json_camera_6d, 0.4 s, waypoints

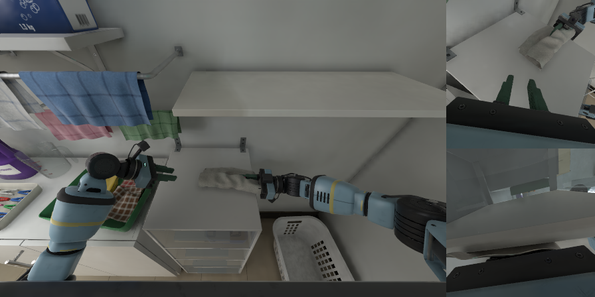R 73 133 594, -100 -6 7, -9 69 -72, 37. L -193 97 557, 66 25 71, 47 60 -65, 29. Base. Head 0 43. Camera 1398, 0 -73 -68
{"right": {"position": [0.073, 0.133, 0.594], "rotation": [0.005, 0.726, 0.688, -0.086, 0.686, -0.723], "gripper": 0.037}, "left": {"position": [-0.193, 0.097, 0.557], "rotation": [0.585, -0.760, -0.284, 0.466, 0.601, -0.649], "gripper": 0.029}, "base": [0.000, 0.000, 0.000], "head": [0.001, 0.749]}

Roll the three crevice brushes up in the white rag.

{"right": {"position": [0.073, 0.132, 0.596], "rotation": [0.003, 0.725, 0.688, -0.086, 0.686, -0.723], "gripper": 0.052}, "left": {"position": [-0.193, 0.097, 0.557], "rotation": [0.585, -0.760, -0.284, 0.466, 0.601, -0.649], "gripper": 0.029}, "base": [0.000, 0.000, 0.000], "head": [-0.002, 0.748]}
